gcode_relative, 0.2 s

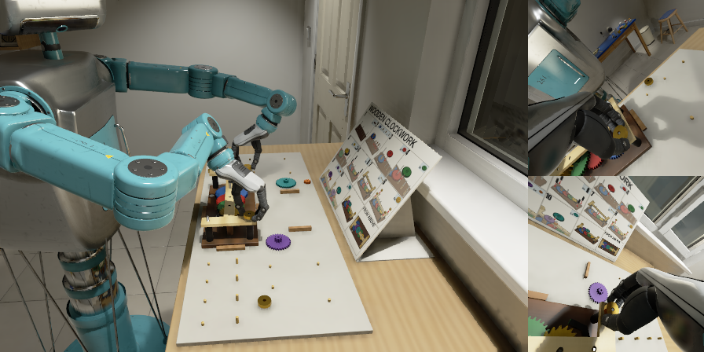R 488 -133 95, 1 0 -100, 88 -47 0, 20, tips 16 28 125, 24 61 126, 6 64 126. L 487 137 95, 0 0 -100, 100 1 0, 20, tips 15 -28 124, 24 -62 126, 6 -64 125. Base. Camera 480 -863 564, 5 89 -45, 100 -6 -1

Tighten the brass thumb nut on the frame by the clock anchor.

T1 G91 G1 X-0.4 Y-0.4 Z-0.5 A-0.4 B0.3 C8.5 S22.3
T1 M100 (thumb) 0.0 -2.2 0.0
T1 M100 (index) -0.4 3.5 0.3
T1 M100 (middle) 0.1 3.4 0.2
T2 G91 G1 X0.4 Y0.6 Z0.1 A0.0 B0.0 C8.5 S22.7
T2 M100 (thumb) 0.0 2.2 0.0
T2 M100 (index) 0.1 -3.4 0.3
T2 M100 (middle) 0.1 -3.4 0.4
